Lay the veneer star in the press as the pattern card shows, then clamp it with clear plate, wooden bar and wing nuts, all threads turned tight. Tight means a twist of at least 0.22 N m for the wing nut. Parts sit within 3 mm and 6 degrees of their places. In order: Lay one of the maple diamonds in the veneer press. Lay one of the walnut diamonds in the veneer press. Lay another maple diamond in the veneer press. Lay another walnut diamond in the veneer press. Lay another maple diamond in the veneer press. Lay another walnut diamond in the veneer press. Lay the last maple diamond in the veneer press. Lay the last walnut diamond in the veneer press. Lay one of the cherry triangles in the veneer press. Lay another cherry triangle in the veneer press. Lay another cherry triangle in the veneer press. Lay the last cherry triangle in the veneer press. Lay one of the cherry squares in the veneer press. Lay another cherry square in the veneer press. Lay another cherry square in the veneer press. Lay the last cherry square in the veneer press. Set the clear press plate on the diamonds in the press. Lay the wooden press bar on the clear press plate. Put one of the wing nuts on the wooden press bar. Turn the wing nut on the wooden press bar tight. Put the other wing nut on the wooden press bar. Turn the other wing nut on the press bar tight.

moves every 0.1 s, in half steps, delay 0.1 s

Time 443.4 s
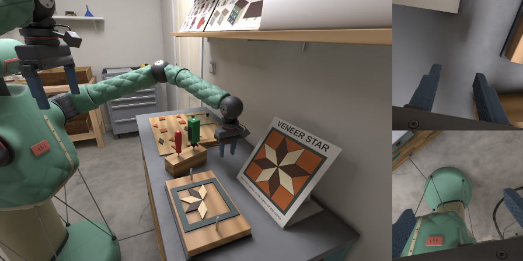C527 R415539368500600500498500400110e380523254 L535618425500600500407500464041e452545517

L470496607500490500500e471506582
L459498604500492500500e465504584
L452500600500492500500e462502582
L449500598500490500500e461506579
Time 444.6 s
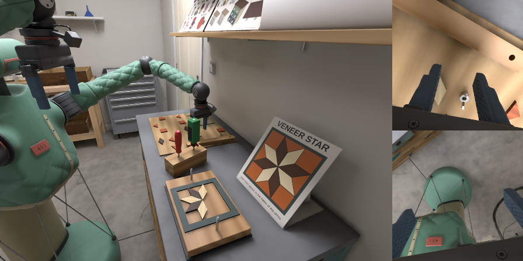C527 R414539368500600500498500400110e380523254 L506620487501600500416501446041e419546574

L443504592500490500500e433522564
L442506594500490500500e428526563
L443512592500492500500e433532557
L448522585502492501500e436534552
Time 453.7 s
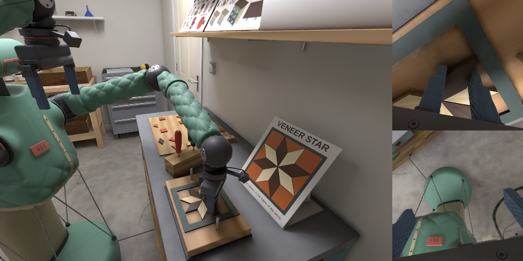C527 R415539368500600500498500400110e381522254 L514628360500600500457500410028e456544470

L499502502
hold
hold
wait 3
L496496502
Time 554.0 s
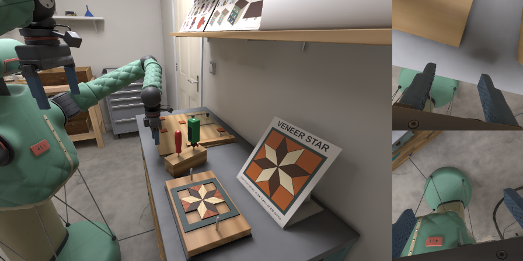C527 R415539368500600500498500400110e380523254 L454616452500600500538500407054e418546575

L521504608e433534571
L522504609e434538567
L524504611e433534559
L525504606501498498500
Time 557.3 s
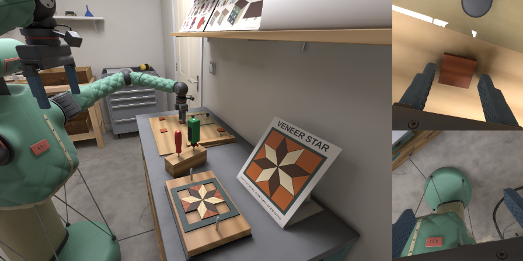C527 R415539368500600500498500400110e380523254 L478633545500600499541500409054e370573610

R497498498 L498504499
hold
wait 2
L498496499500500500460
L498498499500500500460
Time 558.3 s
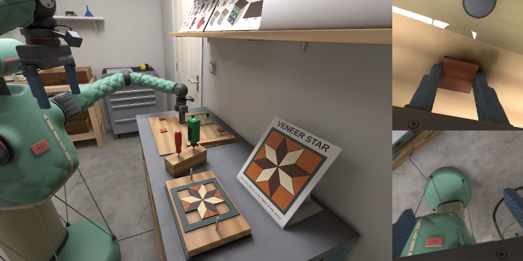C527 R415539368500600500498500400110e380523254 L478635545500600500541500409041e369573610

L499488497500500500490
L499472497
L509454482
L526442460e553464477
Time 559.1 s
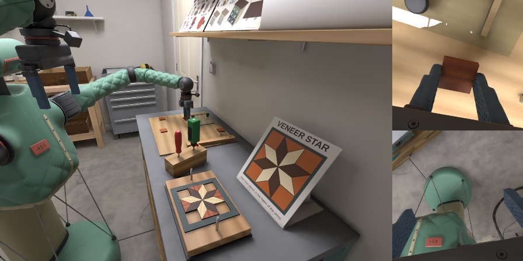C527 R415539368500600500497500400110e380523253 L488622530500600500541500409041e382565604

L560488410e597468438
L562486407e598470432
L563488410e595478430
L565488406e596480424
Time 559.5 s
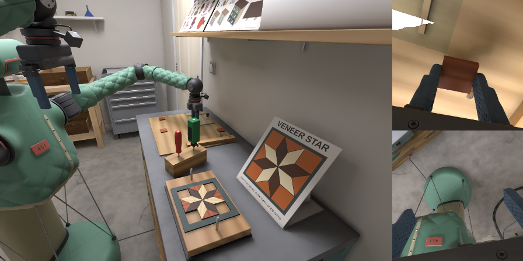C527 R415539368500600500498500400110e380523254 L502620512500600500541500409041e401559593

L562490407e590484422
L562490407e588488419
L561490408e586492415
L561488408e581490411
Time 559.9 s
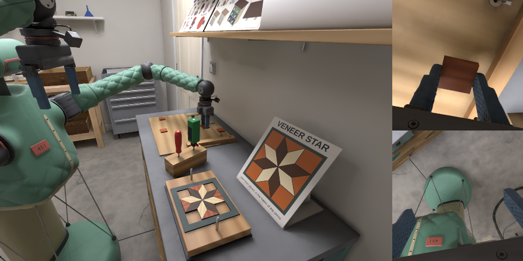C527 R415539368500600500498500400110e380523254 L517619490500600500541500409041e422554574

L562488407
L562488407501502498500
L560488410
L560486410498502499500e568502398
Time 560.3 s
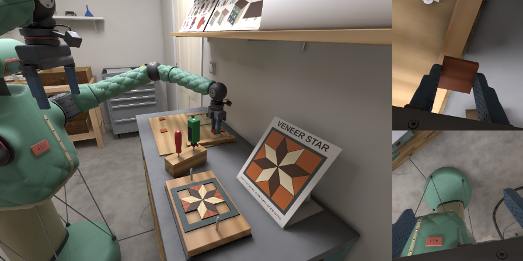C527 R415539368500600500498500400110e380523254 L529617473500600500540500408041e433552560

L558484409498502499500e562500395
L558482406e561506390
L544482405501502498500e556508391
L523484401e542502401
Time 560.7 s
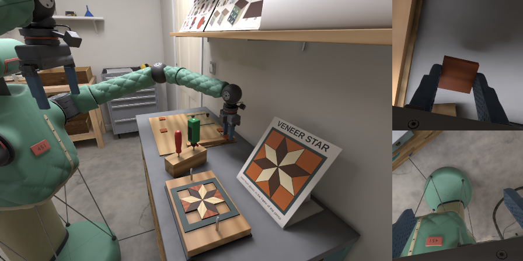C527 R415539368500600500498500400110e380523254 L542614453499600500539500408041e445551540

L501488394499502497500e537502409
L486492392498502499500e530504417
L479496396500502500500e529510418
L475500394500502500500e525508416
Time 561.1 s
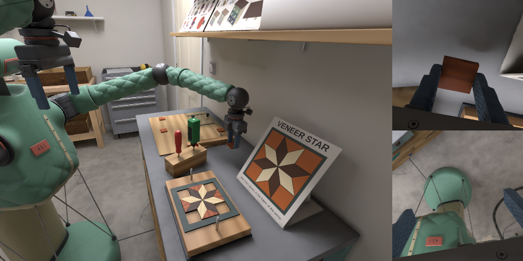C527 R414539367500600500498500400110e380522254 L542613430500600500538500407041e452550523

L474502393
L473500395498502499500
L469502392e520512413
L467504396500502500500e517510411
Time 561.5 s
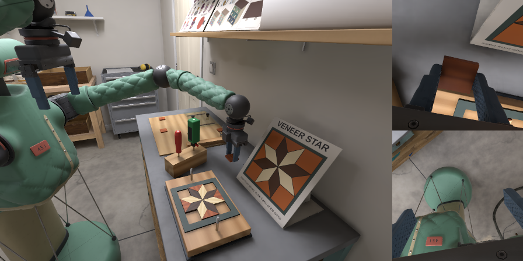C527 R415539367500600500497500400110e380522254 L537613407500600500536500407041e456550508

L467502396500502500500e515512410
L468502394498502499500e513516409
L469504397498502499500e511516405
L468508398e509522404
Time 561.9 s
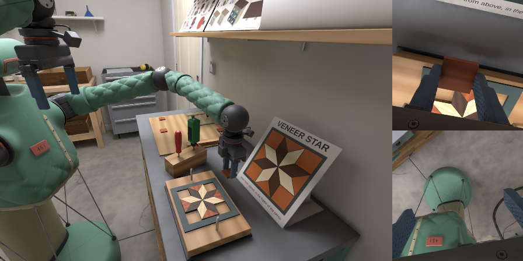C527 R414539367500600500498500400110e380522254 L531615385500600500535500406041e458549491

L468512401e507524404
L470524402e505530403
L476530423e502530418
L483532456e504532446
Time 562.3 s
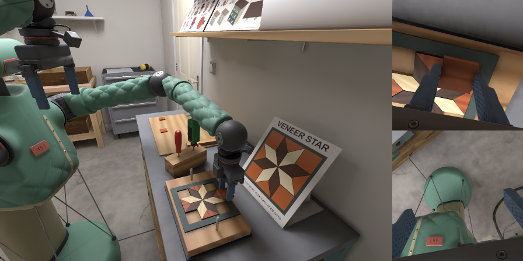C527 R414539367500600500498500400110e380522254 L525619363500600500535500406041e459552474

L493522486
L497510498
hold
hold
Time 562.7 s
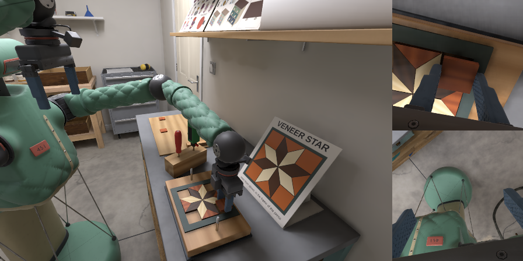C527 R415539368500600500498500400110e381522255 L523624360500600500535500406041e459554469

hold
hold
hold
L498496506
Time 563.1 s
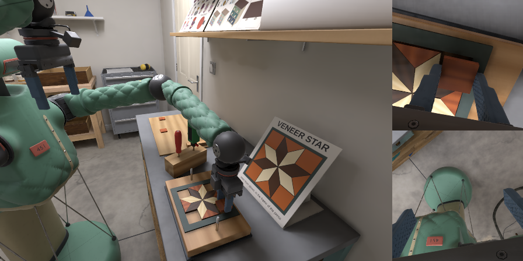C527 R414539367500600500497500400110e380522254 L523624359500600500535500406041e459555469

L497496508
hold
hold
hold
L497506501
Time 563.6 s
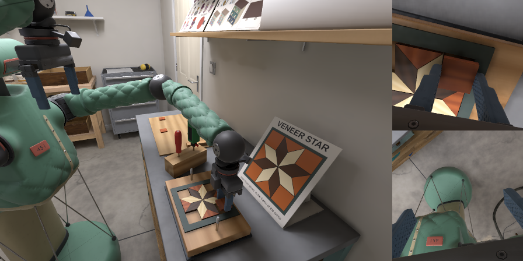C527 R415539368500600500498500400110e381522254 L523624360500600500535500406041e459554470

L497512501
L498514503
L498508503
L495502504
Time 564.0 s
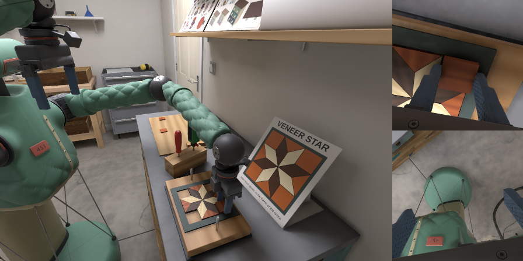C527 R415539368500600500498500400110e381522254 L523626360500600500535500406041e459556470

L493500503
L495498504
L495498504
L495498504
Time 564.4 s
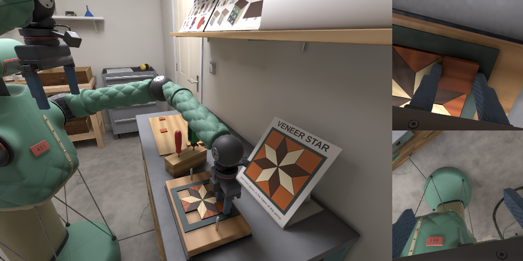C527 R414539368500600500498500400110e381522254 L523627360500600500535500406041e460556470

hold
hold
hold
L497498501500500500513
hold
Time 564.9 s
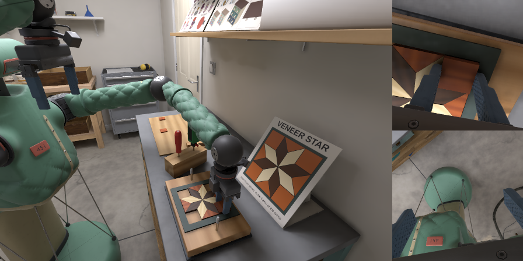C527 R415539368500600500498500400110e381522254 L522627360500600500535500406041e460556471

hold
L498496503
L498488503
L500472504
L504454519
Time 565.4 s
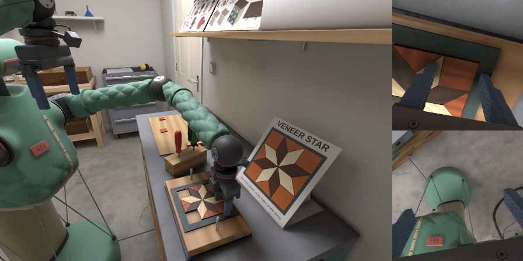C527 R415539368500600500498500400110e381522254 L522627360500600500535500406054e460556470

L511440545e497482519
L522446573e498484539
L528464594e500494555
L532482606e502508563
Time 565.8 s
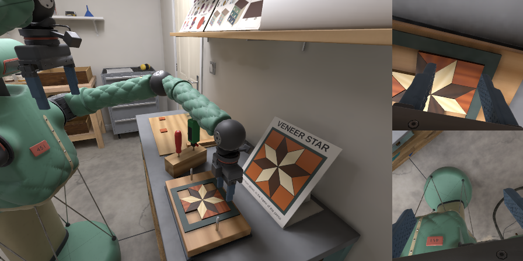C527 R414539368500600500498500400110e381522254 L525617369500600500535500406054e459551477

L532492606e501510562
L532496606e498512563
L531494608e497510560
L527496610e497514560
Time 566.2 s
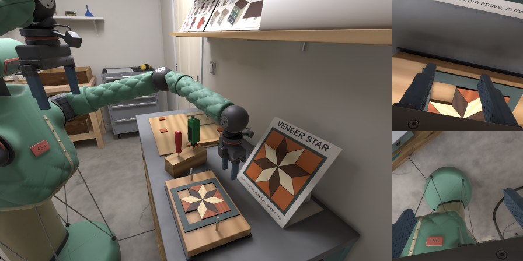C527 R415539368500600500497500400110e380522254 L532615390500600500535500406054e458550494

L525498609e495516559
L526500612e494516558
L524500608e492514554
L521502608500502500500e490518556
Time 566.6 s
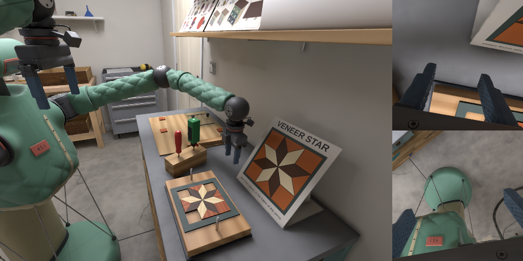C527 R414539368500600500498500400110e380522254 L538615413500600500535500406054e456550510

L518502609e490520556
L515504610500502500500e488520556
L511506612500502500500e486518555
L508508610500504500500e484518554
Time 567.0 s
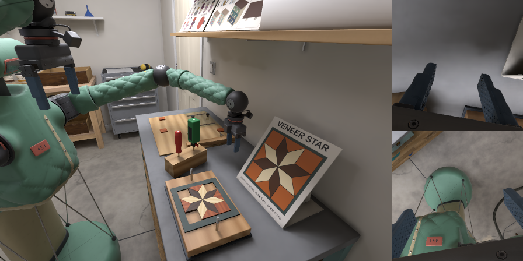C527 R415539368500600500498500400110e380523254 L543617439500600499533499406054e450552529

L504506612e480516556
L501506610500502500500
L497506612502502501500
L497504612502504501500e475518553
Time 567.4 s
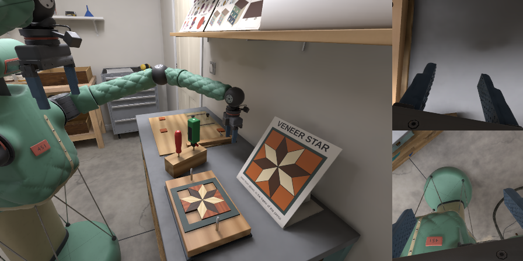C527 R414539368500600500498500400110e380523254 L544619462500600499531499405054e444555543

L494502613e473514554
L491500613500502500500e470514554
L489500609500502500500e469516552
L489500614500504500500e471516548
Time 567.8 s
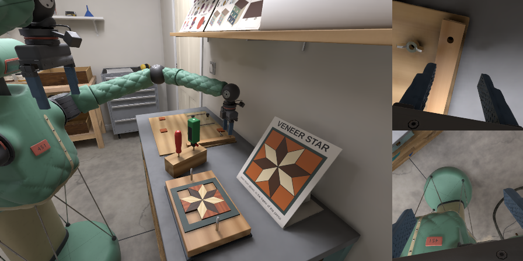C527 R414539368500600500498500400110e380523254 L544620482500600500530500404054e439556554

L488500608e471518545
L487508606501502498500e473518542
L487522598e476522537
L489532573e488524523
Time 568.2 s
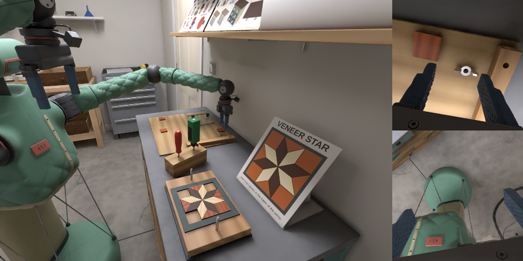C527 R414539368500600500498500400110e380523254 L541622508501600500527500404054e428559569

L494536543
L496528514
hold
L498498499
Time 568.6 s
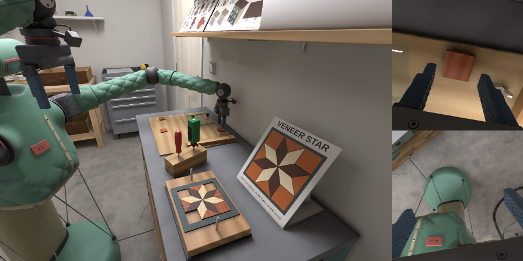C527 R415539368500600500497500400110e380523254 L540628516500600500527500404054e426561572

hold
hold
hold
hold
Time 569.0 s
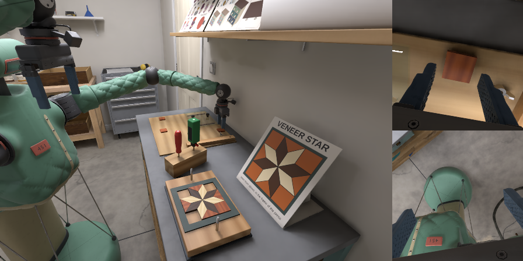C527 R415539368500600500498500400110e380523254 L540629516501600500527500404054e426562572

L498496496
hold
L498496496
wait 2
L498502499
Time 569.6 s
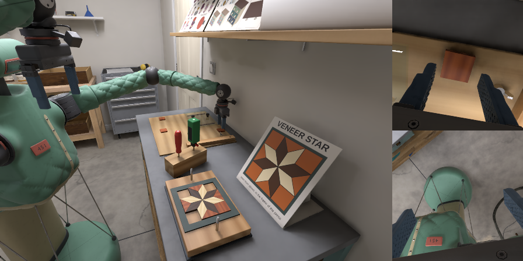C527 R415539368500600500498500400110e380523254 L540628515501600500527500404054e426562572

L498510499
L498520499
L497524501
L496522500
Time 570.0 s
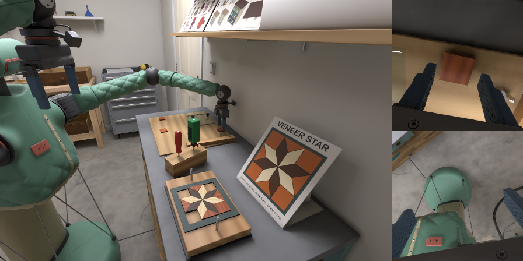C527 R415539368500600500498500400110e380523254 L540631515501600500527500404054e427563572

L498514499
L498504499
hold
hold
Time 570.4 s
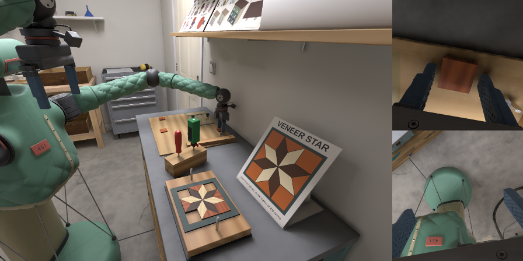C527 R415539368500600500498500400110e380523254 L540635515500600500527500404054e427565572

hold
L498496499500500500460
L498496499500500500460
L498498499500500500460
hold
L498496499500500500490
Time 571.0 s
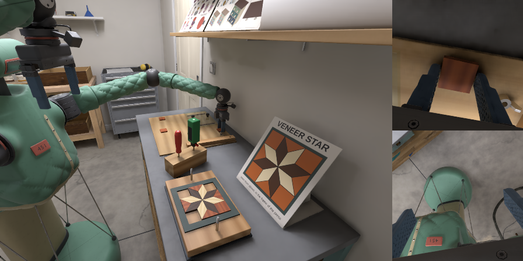C527 R415539368500600500498500400110e380523254 L540635515500600500527500404041e427565572

L498496499500500500490
L497494501500500500490
L496480500
L498462496e509486487
L500434486e514474478
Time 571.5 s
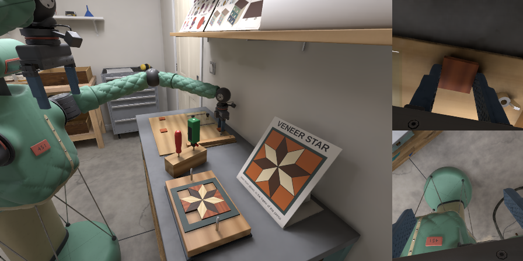C527 R415539368500600500498500400110e380523254 L540633515500600500527500404041e427564572

L501416469e518470471
L502422442e529472459
L504444417e539478447
L505468399e548488436
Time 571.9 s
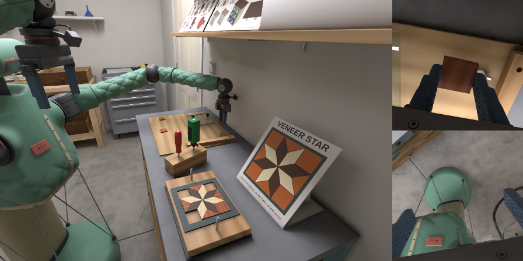C527 R414539368500600500497500400110e380523254 L541618507500600500527500404041e428557568

L507484393e550494433
L506494390500498500500e550498430
L505494389e549500427
L505494392500498500500e550504423
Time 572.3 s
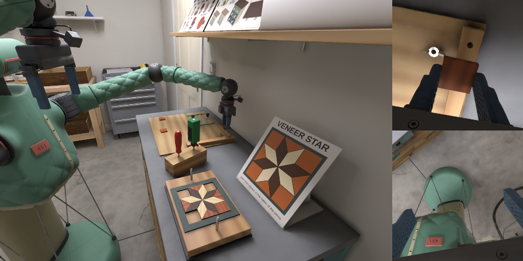C527 R415539368500600500498500400110e380523254 L543616484500600500528500404041e436554557

L505494392498498499500e548502421
L505496389498496499500e546500418
L505496392
L506496394500498500500
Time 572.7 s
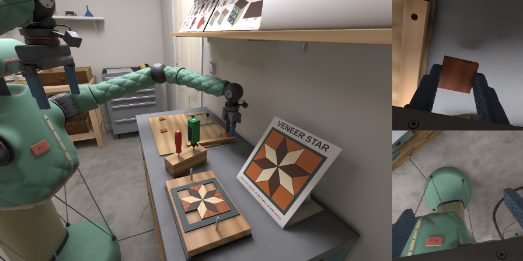C527 R415539368500600500498500400110e380523254 L544615461500600500530500405041e444552543

L505498392e542510408
L498500396500498500500e535506413
L488498397498498499500e531506418
L475500398498498499500e525508428
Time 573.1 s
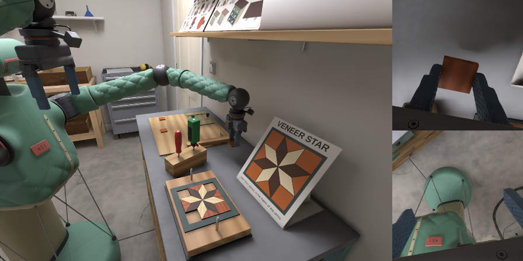C527 R415539367500600500498500400110e380523254 L545615436500600500532500405041e452552523

L462500400498498499500e522504433
L452500405500496500500
L447500409
L441500410
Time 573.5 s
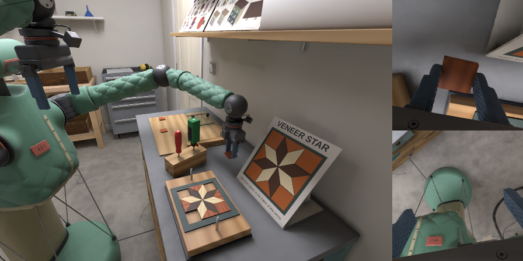C527 R414539368500600500498500400110e380523254 L537616417500600500534500406041e454550515

L440500412e511500445
L436502411e511496443
L435504413500498500500e511500443
L436512421e511510445
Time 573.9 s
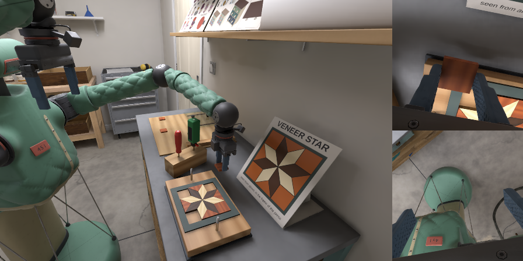C527 R414539367500600500498500400110e380522254 L525617398500600500534500406041e456548505

L442520427e511514445
L461528454
L478528474
L492518495
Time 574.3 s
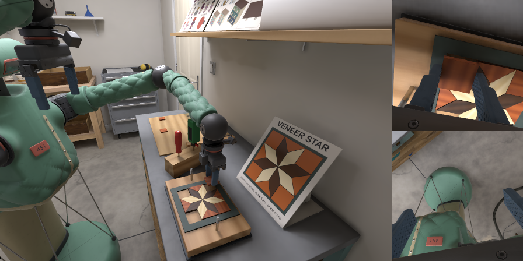C527 R415539367500600500498500400110e380522254 L515622385500600501535501406041e457549497

hold
hold
hold
hold
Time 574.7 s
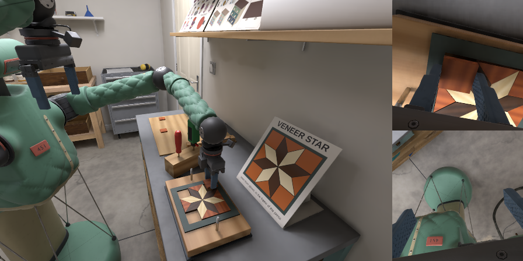C527 R415539368500600500498500400110e380522254 L514624384500600500534500406041e458550497

hold
L500498504
L498498506
hold
hold
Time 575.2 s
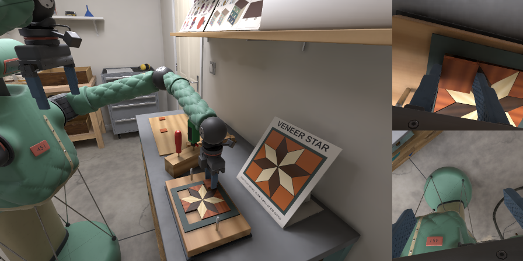C527 R415539368500600500497500400110e380522254 L514624385500600500534500406041e458550497

hold
L497502501
L498510503
L498512503
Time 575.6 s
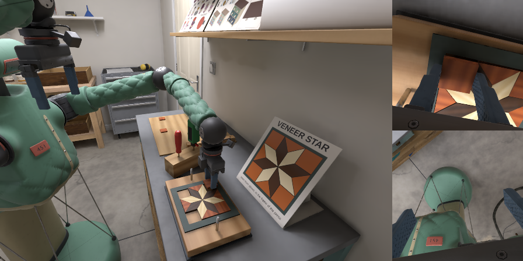C527 R414539367500600500498500400110e380522254 L514625385500600500534500406041e458550497

L498508503
L497502501
L497498498
L495496497
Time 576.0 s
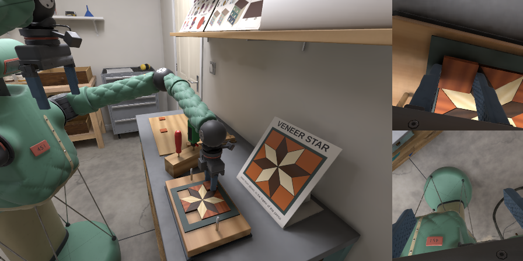C527 R415539368500600500498500400110e380522254 L514627385500600500534500406041e458552497

L495498497
L497500501
L499502502
hold
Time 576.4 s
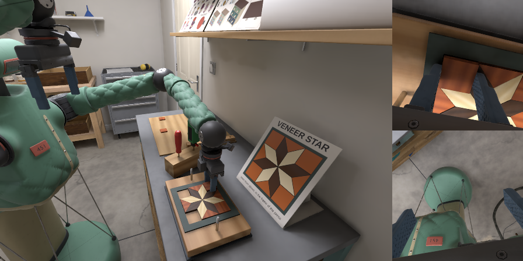C527 R414539367500600500498500400110e380522254 L514627384500600500534500406041e458552497

hold
hold
L496496502500500500513
hold
hold
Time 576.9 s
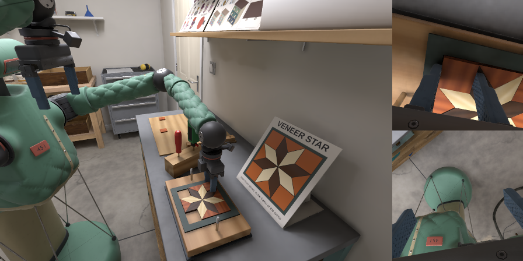C527 R415539368500600500498500400110e380522254 L514627384500600500534500406046e458552497

L499498502
L499494502
L497480501
L494460501e497490493
L482434503e492472497
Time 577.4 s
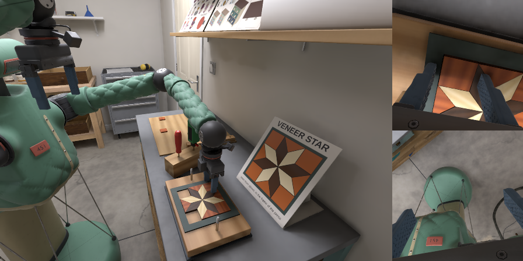C527 R415539368500600500498500400110e380522254 L514626384500600500534500406054e458552497

L465414506e488460504
L441412507e486460515
L421424509e483462522
L408434514e482462529
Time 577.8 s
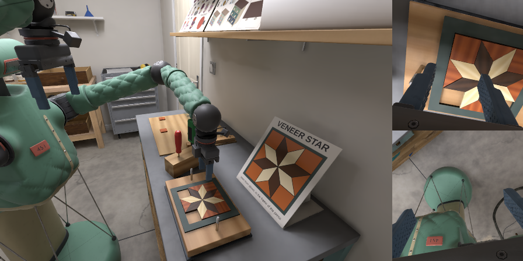C527 R414539368500600500498500400110e380522254 L505609385500600500534500406054e454540502

L402446523e482468536
L403454533e481472545
L404460543e478476553
L408470558e476484563
